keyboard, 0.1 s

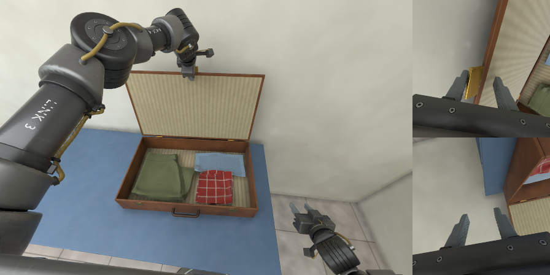R 369 672 237, 6 57 82, -100 0 7, 48. L -64 361 719, 4 76 65, -6 65 -76, 48. Base. Head 5 48. Camera 879, 0 74 67, 100 0 0

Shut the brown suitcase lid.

L> s2 x1
